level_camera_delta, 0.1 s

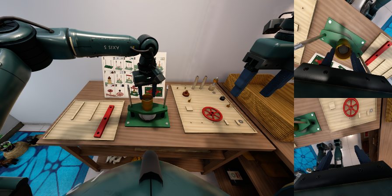R 280 162 207, 1 100 0, 100 -1 -3, 70. L 2 297 349, 1 100 0, -96 1 -28, 50. Base. Head 2 42. Camera 466, 0 67 74, 100 0 0

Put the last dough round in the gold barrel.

R500500500 L498504500500500500501 B500500500
